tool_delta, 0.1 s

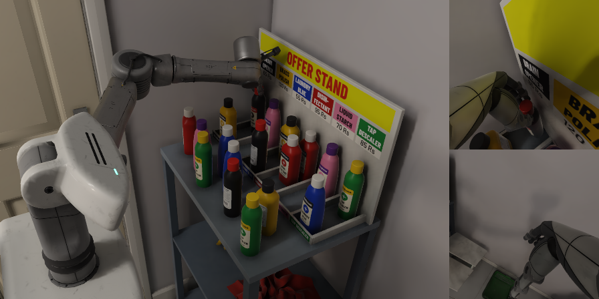R 387 391 167, 0 100 0, 89 0 45, 104, tips 9 -10 133, 25 112 135, 7 113 135, -11 113 131. L 116 651 1278, 33 94 11, 30 0 -95, 26, tips 15 -29 134, 27 -71 136, 7 -71 135, -11 -47 60. Base. Camera 826, 0 58 82, 100 0 0

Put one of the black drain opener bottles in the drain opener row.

R500500500500500500500 L500501492500500500504t500502500i499497500m500497500r500500500 B500500500
